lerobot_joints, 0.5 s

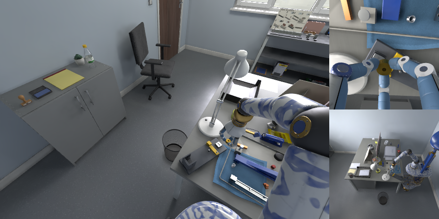R joints -5 33 13 99 -11 49 -130, 523 114 121, 0 -2 -100, -89 46 -1, 17, tips 0 -17 146, 15 9 145, -14 8 145. Torso joints 478. Base. Head 31 46. Camera 9 193 764, 59 36 -72, 52 -85 0
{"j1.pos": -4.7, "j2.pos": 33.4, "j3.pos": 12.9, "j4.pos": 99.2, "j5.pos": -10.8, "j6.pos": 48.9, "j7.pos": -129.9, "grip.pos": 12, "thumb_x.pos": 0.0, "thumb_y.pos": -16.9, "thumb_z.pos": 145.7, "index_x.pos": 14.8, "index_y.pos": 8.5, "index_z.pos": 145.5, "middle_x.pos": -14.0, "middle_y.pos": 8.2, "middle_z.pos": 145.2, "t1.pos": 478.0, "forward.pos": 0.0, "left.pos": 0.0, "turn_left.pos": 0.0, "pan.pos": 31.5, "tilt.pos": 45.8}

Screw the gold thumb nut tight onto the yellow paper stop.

{"j1.pos": -4.6, "j2.pos": 34.6, "j3.pos": 18.1, "j4.pos": 107.6, "j5.pos": -17.1, "j6.pos": 40.8, "j7.pos": -143.7, "grip.pos": 2, "thumb_x.pos": 0.0, "thumb_y.pos": -1.0, "thumb_z.pos": 137.8, "index_x.pos": -4.4, "index_y.pos": -3.2, "index_z.pos": 133.5, "middle_x.pos": 4.6, "middle_y.pos": -2.7, "middle_z.pos": 134.2, "t1.pos": 478.0, "forward.pos": 0.0, "left.pos": 0.0, "turn_left.pos": 0.0, "pan.pos": 31.5, "tilt.pos": 45.8}
